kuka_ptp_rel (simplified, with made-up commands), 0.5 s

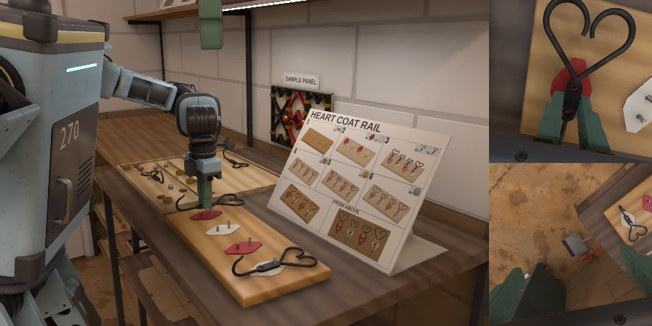R joints 147 57 -101 98 -60 113 -135, 380 -335 458, 0 0 -100, 0 100 0, 110. L joints 75 43 -84 126 68 -92 -71, 327 158 61, 0 1 -100, 45 -89 -1, 18. Torso joints 502. Base. Camera 398 -835 457, 3 96 -29, 100 -4 -2

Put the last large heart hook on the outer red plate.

L: PTP_REL {A1 -0.50, A2 -0.03, A3 -0.36, A4 -0.39, A5 -0.73, A6 0.49, A7 -0.23}
L: GRIP(8.6)
